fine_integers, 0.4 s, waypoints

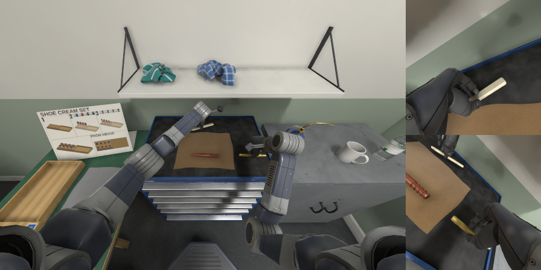R 500 -232 1022, 0 0 -100, 99 11 0, 9, tips 15 33 125, 21 57 125, 4 56 125, -13 53 122, -28 54 109. L 725 13 1002, 8 -6 -100, -95 -30 -6, 11, tips 14 -31 124, 21 -56 126, 4 -59 126, -12 -53 121, -28 -53 110. Base. Head 0 46. Camera 116 -2 1549, 70 0 -72, 0 -100 0
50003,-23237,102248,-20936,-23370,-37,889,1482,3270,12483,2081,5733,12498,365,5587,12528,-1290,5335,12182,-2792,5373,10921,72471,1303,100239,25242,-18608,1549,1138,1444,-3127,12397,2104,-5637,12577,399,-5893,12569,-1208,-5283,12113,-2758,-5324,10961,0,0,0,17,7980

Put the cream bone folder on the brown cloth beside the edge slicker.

49967,-23142,102325,-20948,-23381,-14,0,1372,4965,11959,2023,4851,12193,432,4816,12138,-1203,5070,12026,-2786,5368,10922,62413,618,100639,21053,-22927,1515,0,1612,-4342,12079,2051,-4741,12253,422,-5213,12270,-1182,-5352,12126,-2751,-5319,10962,-11,4,-1,26,7972
